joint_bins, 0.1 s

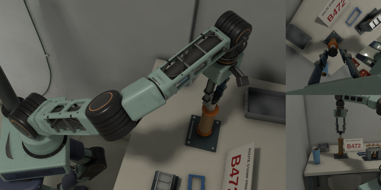R joints -139 -53 -92 68 -54 101 -96, 577 -13 245, 0 0 -100, -80 -60 0, 46. Torso joints 295. Base. Camera 294 -575 1116, 7 56 -83, 99 -12 -1

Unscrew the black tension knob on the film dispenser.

128 132 121 128 134 125 168 84 128 128 128 128
